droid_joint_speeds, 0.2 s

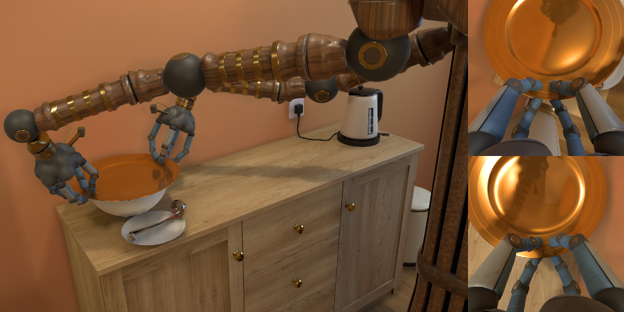R joints -22 59 -30 44 45 -76 88, 785 343 932, 6 49 -87, 70 -64 -31, 28, tips 0 -23 179, 23 -1 179, 0 25 180, -25 1 179. L joints 21 82 101 40 -72 -97 -6, 753 645 931, 15 -47 -87, -58 -76 31, 29, tips 0 24 179, 24 1 179, 0 -24 179, -24 0 179. Torso joints 375. Camera -401 1090 1526, 68 -61 -40, -68 -73 -3

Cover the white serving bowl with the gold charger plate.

[-0.02, -0.02, 0.01, -0.08, -0.01, 0.08, -0.05, 0.93, 0.000, 0.000, 0.000, 0.000, 0.000, 0.000, 0.000, 0.000, 0.000, 0.000, 0.000, 0.000, 0.04, -0.06, 0.00, -0.09, 0.03, 0.05, 0.02, 0.93, 0.000, 0.000, 0.000, 0.000, 0.000, 0.000, 0.005, 0.004, -0.002, 0.003, -0.005, -0.002, 0.000]
